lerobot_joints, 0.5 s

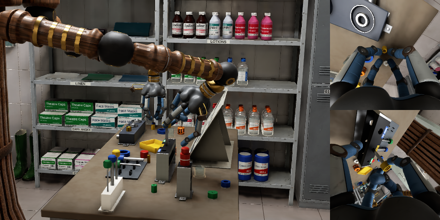R joints 7 80 -98 47 125 -105 -117, 658 34 194, -70 17 -69, -64 29 72, 46, tips 0 -91 179, 24 -2 181, 0 -26 113, -21 2 181. L joints 96 70 -99 98 69 -84 -19, 489 674 70, 0 0 -100, -92 39 0, 28, tips 0 24 179, 24 0 179, 0 -24 178, -24 0 178. Torso joints 413. Base. Camera 872 -1638 601, -14 97 -21, 99 14 1
{"right_j1.pos": 6.6, "right_j2.pos": 79.7, "right_j3.pos": -97.8, "right_j4.pos": 46.9, "right_j5.pos": 125.3, "right_j6.pos": -104.6, "right_j7.pos": -117.1, "right_grip.pos": 23, "right_thumb_x.pos": 0.0, "right_thumb_y.pos": -90.8, "right_thumb_z.pos": 179.0, "right_index_x.pos": 23.8, "right_index_y.pos": -1.7, "right_index_z.pos": 181.4, "right_middle_x.pos": 0.0, "right_middle_y.pos": -25.6, "right_middle_z.pos": 113.2, "right_ring_x.pos": -20.7, "right_ring_y.pos": 2.3, "right_ring_z.pos": 181.4, "left_j1.pos": 96.3, "left_j2.pos": 70.4, "left_j3.pos": -99.4, "left_j4.pos": 97.7, "left_j5.pos": 68.9, "left_j6.pos": -83.8, "left_j7.pos": -18.6, "left_grip.pos": 14, "left_thumb_x.pos": 0.0, "left_thumb_y.pos": 24.0, "left_thumb_z.pos": 179.0, "left_index_x.pos": 24.1, "left_index_y.pos": 0.0, "left_index_z.pos": 178.7, "left_middle_x.pos": 0.0, "left_middle_y.pos": -23.9, "left_middle_z.pos": 178.5, "left_ring_x.pos": -24.2, "left_ring_y.pos": 0.0, "left_ring_z.pos": 178.4, "t1.pos": 413.5, "forward.pos": 0.0, "left.pos": 0.0, "turn_left.pos": 0.0}

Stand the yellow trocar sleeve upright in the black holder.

{"right_j1.pos": 5.2, "right_j2.pos": 78.2, "right_j3.pos": -99.8, "right_j4.pos": 43.8, "right_j5.pos": 125.3, "right_j6.pos": -103.4, "right_j7.pos": -119.9, "right_grip.pos": 23, "right_thumb_x.pos": 0.0, "right_thumb_y.pos": -90.7, "right_thumb_z.pos": 179.0, "right_index_x.pos": 12.3, "right_index_y.pos": -1.4, "right_index_z.pos": 176.0, "right_middle_x.pos": 0.0, "right_middle_y.pos": -25.5, "right_middle_z.pos": 113.6, "right_ring_x.pos": -10.3, "right_ring_y.pos": 2.1, "right_ring_z.pos": 176.5, "left_j1.pos": 96.3, "left_j2.pos": 70.5, "left_j3.pos": -99.3, "left_j4.pos": 97.8, "left_j5.pos": 69.0, "left_j6.pos": -83.9, "left_j7.pos": -18.6, "left_grip.pos": 15, "left_thumb_x.pos": 0.0, "left_thumb_y.pos": 23.9, "left_thumb_z.pos": 179.0, "left_index_x.pos": 24.7, "left_index_y.pos": 0.0, "left_index_z.pos": 179.1, "left_middle_x.pos": 0.0, "left_middle_y.pos": -24.2, "left_middle_z.pos": 178.7, "left_ring_x.pos": -24.5, "left_ring_y.pos": 0.0, "left_ring_z.pos": 178.6, "t1.pos": 412.5, "forward.pos": 0.0, "left.pos": 0.0, "turn_left.pos": 0.0}
